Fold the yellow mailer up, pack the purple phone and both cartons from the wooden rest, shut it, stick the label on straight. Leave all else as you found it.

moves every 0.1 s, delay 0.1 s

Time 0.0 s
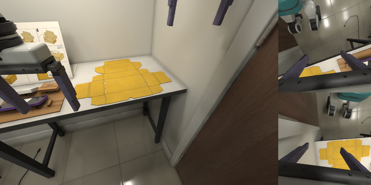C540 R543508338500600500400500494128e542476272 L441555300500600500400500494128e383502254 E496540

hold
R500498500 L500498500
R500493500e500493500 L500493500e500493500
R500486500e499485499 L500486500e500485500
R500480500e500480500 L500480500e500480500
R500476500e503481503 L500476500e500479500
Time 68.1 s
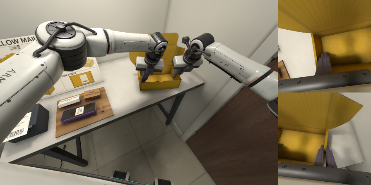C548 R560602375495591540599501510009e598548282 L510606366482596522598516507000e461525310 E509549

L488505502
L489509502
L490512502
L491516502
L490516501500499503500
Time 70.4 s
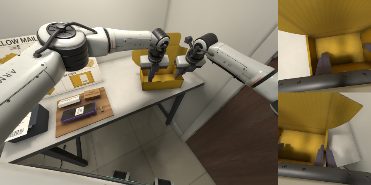C548 R563602375496591540600500509009e599548281 L519605367493597523599505509000e463526309 E509549

L476502498499500507500
L476498498500500505500
L475499499500499505500e488490502
L481500500499499504500e492495501
L485501501e496499501
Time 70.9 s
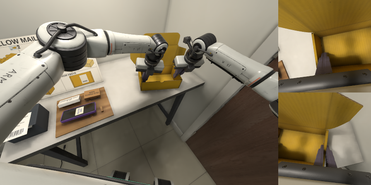C548 R559602375494591540599502510009e598548282 L508607366481595523598517508000e461524310 E509549

hold
hold
L490505501
L491508501
L491510501500499502500
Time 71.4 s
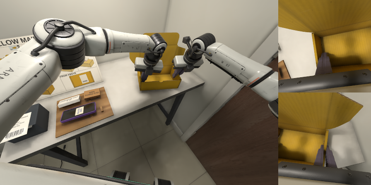C548 R559602375494591540599502510009e598548282 L508607366481595523598518508000e461524310 E509549

L492510501
L491509501
L493508501499499502500
L504505503499499499500
L517500504500499496500
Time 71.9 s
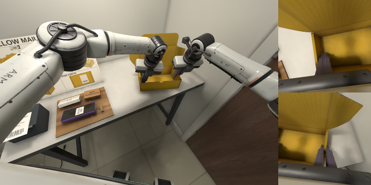C548 R560602375496591540600501510009e599548282 L509608366482596523598517509000e462526310 E509549

L528491503501500490500
L532482503501500485500
L520486503501500490500
L508495501
hold
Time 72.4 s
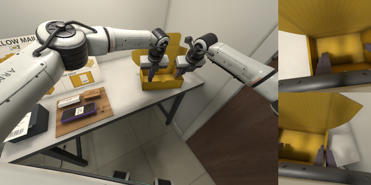C548 R563602375496591540600500509009e599548281 L521603368497597524600501509000e462525309 E509549

hold
L505480501501500492540
L508460501501500485540
L497454500501500487540
R498501499 L484459497500502493540
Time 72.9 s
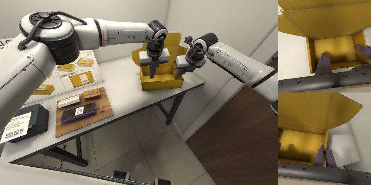C548 R563602375496591540600500509009e599548281 L523594368508597525599489509000e455520310 E509549

R489501493 L472471490499507498540
R479501486500501500500 L464483483498513501540
R476501483500502500500 L459492478497517503540
R476501482 L458497474496520503527
R476501482500501500500 L459500473496522503500
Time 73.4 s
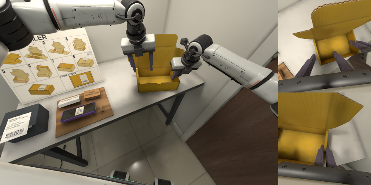C548 R556602370497591540600500508009e599548281 L507580361516596521599485492081e432512309 E509549

R476501483500501500500 L458501473496522504500
R475501483500501500500 L458500473496521504500
R475501483500501500500 L458500473496522504500
R475501483500502500500 L458500473496522504500e468501484
R477501484 L458500473496521504500
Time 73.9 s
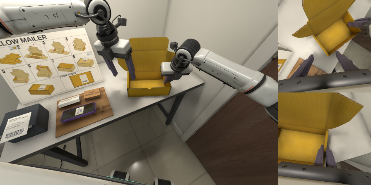C548 R542602361498591540600500505009e597550282 L484580346517598509588489454089e408514302 E509549

R486501490 L458500473496521504500
L458500472496522504500
L458500473496522504500
L458500473496522504500
L458500473496521504500
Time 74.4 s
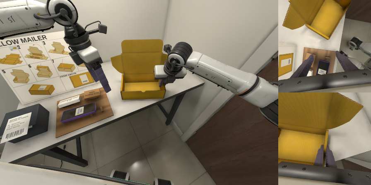C548 R536603356499591540600500504009e595551283 L461579332512599498563491423089e391516291 E509549

L459503474496520504500
R500501500 L462515478497515504500
L468524483498509503500
L481518490498504501500
hold
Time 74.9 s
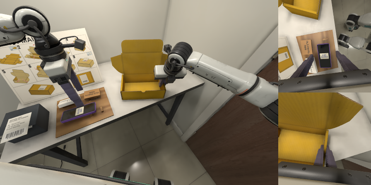C548 R536603356499591541600500504009e595551283 L440585319504600491537490408089e379522278 E509549

hold
L500500500
L500502500
L500513500
L500524500500501500500e500502500
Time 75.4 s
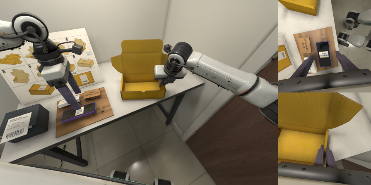C548 R536603356499591540600500504009e595551283 L439587318504599490536489407089e378523277 E509549

L500529500
L500528501
L500526500
L501522500
L501519499
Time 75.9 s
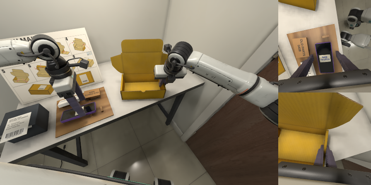C548 R536602356499591540600500504009e595551283 L439601318504599490535489407089e378526278 E509549

L500516498
L500509499
hold
hold
hold
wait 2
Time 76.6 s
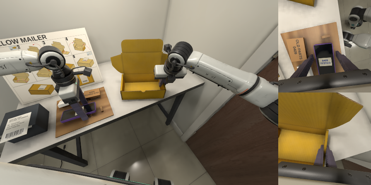C548 R536602356498591540600500504009e595551283 L439607318504599490535489407089e378528278 E509549

L501499500
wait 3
L500500501500500500460
L500500501500500500460
L500500500500500500460
L500500500500500500460
